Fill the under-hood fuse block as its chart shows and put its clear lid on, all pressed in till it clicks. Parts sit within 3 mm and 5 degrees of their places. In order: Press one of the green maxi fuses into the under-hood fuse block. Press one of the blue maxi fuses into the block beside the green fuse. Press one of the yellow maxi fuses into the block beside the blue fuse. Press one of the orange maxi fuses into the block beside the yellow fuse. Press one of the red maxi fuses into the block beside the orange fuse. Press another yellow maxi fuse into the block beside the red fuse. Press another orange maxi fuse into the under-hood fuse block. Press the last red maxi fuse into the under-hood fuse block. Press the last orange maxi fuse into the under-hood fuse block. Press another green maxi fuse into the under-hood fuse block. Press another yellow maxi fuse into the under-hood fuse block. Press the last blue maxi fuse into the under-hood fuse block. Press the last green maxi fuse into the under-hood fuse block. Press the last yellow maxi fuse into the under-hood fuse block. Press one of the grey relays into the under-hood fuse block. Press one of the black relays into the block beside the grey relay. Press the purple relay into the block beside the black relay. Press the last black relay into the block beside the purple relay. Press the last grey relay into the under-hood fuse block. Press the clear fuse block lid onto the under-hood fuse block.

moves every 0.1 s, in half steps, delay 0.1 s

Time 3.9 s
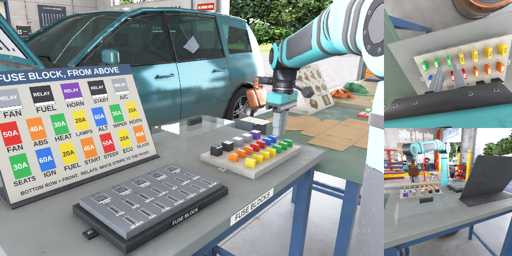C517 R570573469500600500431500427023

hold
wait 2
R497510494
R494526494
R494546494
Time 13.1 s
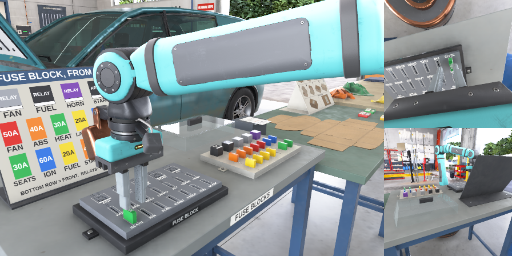C517 R475575373500600500431500427023

R590488610
R595494614
R596496618
R597498617
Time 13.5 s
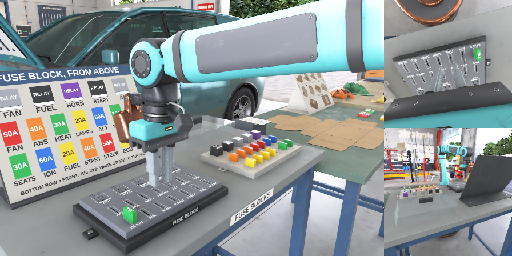C517 R488572388499600500431499427023

R599498619
R599498619
R599498619
R596500618
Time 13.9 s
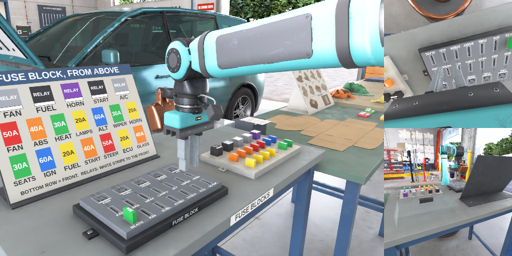C517 R502572406499600500431499428023

R597500617
R599500619
R599498619
R597498620
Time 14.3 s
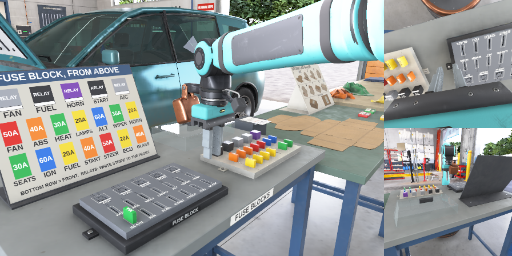C517 R516572424499600500431499428023

R597500620
R597500620
R599498618
R597498617
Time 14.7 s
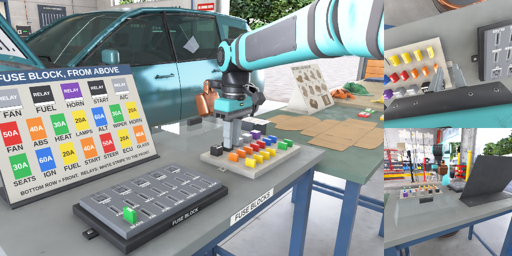C517 R531572442499600500431499428023

R597498617
R597500617
R597500617
R596500616
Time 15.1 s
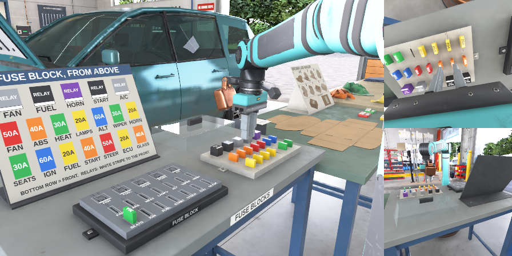C517 R545572460499600500431499427023

R589504608
R581510597
R565518577
R549524558
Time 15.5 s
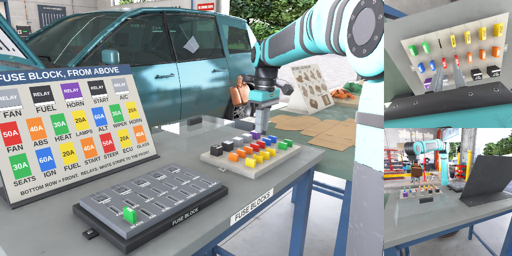C517 R559573477499600500431499428023

R530526535
R518522519
hold
R503506500
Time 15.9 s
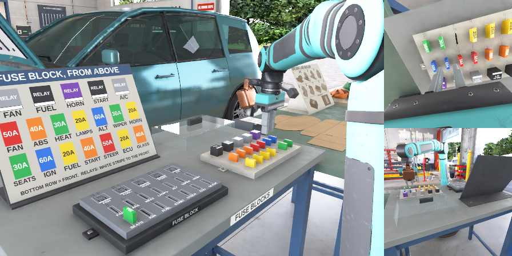C517 R565577485500600500431500427023

hold
hold
hold
hold
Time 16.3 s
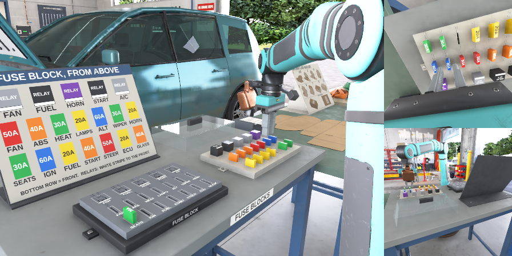C517 R566578485500600500431500427023

hold
hold
R500496497
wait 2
R499514496
R499530496
R499540496
R500538497
R500526497
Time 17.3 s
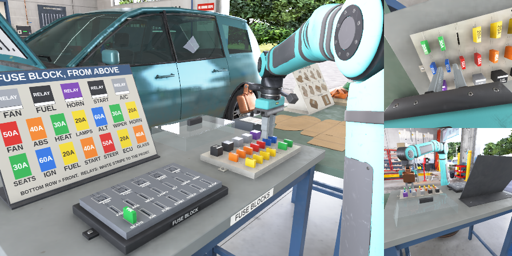C517 R565581485500600500431500427023

R500514497
R500506497
hold
hold
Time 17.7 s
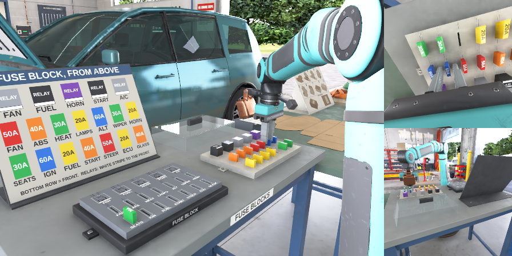C517 R565585485500600500431500427023

R501498499500500500476
hold
hold
hold
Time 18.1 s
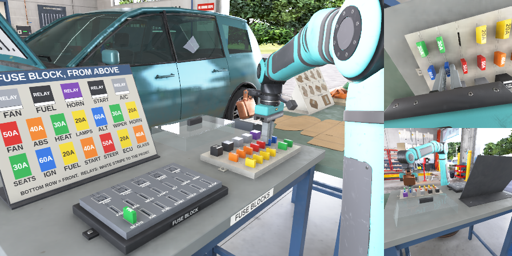C517 R565585485500600500431500427008

hold
R500496497
R500492497
R502478496
R500460494
R495436489
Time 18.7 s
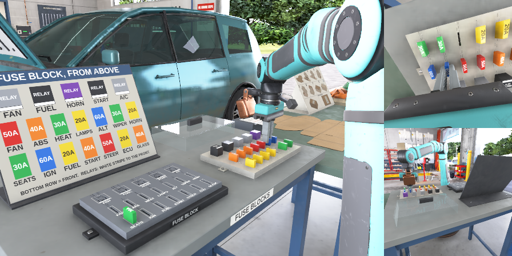C517 R565584485500600500431500427007

R485418478
R463416452
R444428424
R425452400
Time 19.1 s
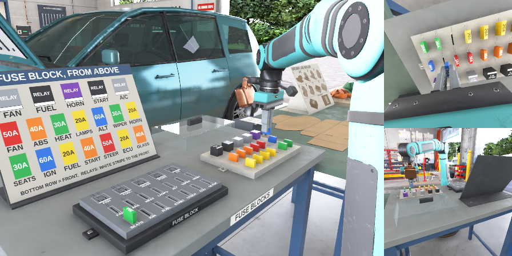C517 R562573481500600500431500427007

R414474386
R410490382
R408494380
R407496379
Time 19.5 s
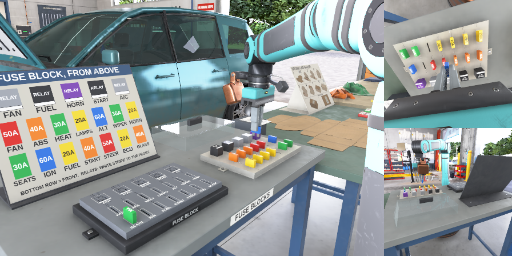C517 R550569465500600501431501427007

R407496379
R407498379
R407498379
R407498379
